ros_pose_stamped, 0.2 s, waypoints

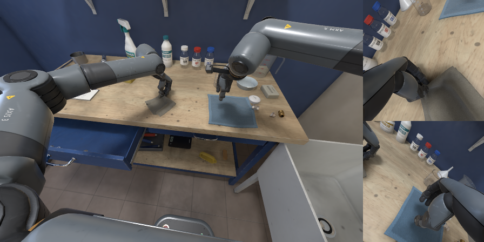R 588 -88 288, 0 -1 -100, 100 1 0, 35, tips 17 21 123, 26 72 125, 6 72 125, -15 72 121. L 679 187 183, -18 18 -97, -82 51 25, 0, tips 17 -43 122, 24 -58 125, 6 -57 124, -13 -52 121. Camera 127 11 626, 65 9 -76, 14 -99 0
right_pose: {position: {x: 0.5883, y: -0.0882, z: 0.2879}, orientation: {x: 0.705, y: 0.709, z: -0.002, w: 0.002}}
right_gripper: {position: 0.0346}
right_thumb: {thumb_x: 0.0166, thumb_y: 0.0212, thumb_z: 0.1235}
right_index: {index_x: 0.0258, index_y: 0.0722, index_z: 0.1248}
right_middle: {middle_x: 0.0056, middle_y: 0.0725, middle_z: 0.1246}
right_ring: {ring_x: -0.0149, ring_y: 0.0725, ring_z: 0.1211}
left_pose: {position: {x: 0.6793, y: 0.1867, z: 0.1830}, orientation: {x: 0.480, y: -0.868, z: -0.125, w: 0.036}}
left_gripper: {position: 0.0000}
left_thumb: {thumb_x: 0.0169, thumb_y: -0.0434, thumb_z: 0.1216}
left_index: {index_x: 0.0245, index_y: -0.0579, index_z: 0.1249}
left_middle: {middle_x: 0.0056, middle_y: -0.0568, middle_z: 0.1238}
left_ring: {ring_x: -0.0130, ring_y: -0.0522, ring_z: 0.1210}

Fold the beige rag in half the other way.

right_pose: {position: {x: 0.5887, y: -0.0877, z: 0.2877}, orientation: {x: 0.703, y: 0.711, z: 0.000, w: 0.000}}
right_gripper: {position: 0.0345}
right_thumb: {thumb_x: 0.0168, thumb_y: 0.0218, thumb_z: 0.1235}
right_index: {index_x: 0.0255, index_y: 0.0716, index_z: 0.1248}
right_middle: {middle_x: 0.0056, middle_y: 0.0719, middle_z: 0.1245}
right_ring: {ring_x: -0.0147, ring_y: 0.0725, ring_z: 0.1211}
left_pose: {position: {x: 0.6784, y: 0.2000, z: 0.1815}, orientation: {x: 0.537, y: -0.834, z: -0.117, w: 0.047}}
left_gripper: {position: 0.0001}
left_thumb: {thumb_x: 0.0181, thumb_y: -0.0502, thumb_z: 0.1192}
left_index: {index_x: 0.0235, index_y: -0.0505, index_z: 0.1223}
left_middle: {middle_x: 0.0056, middle_y: -0.0550, middle_z: 0.1230}
left_ring: {ring_x: -0.0131, ring_y: -0.0521, ring_z: 0.1210}
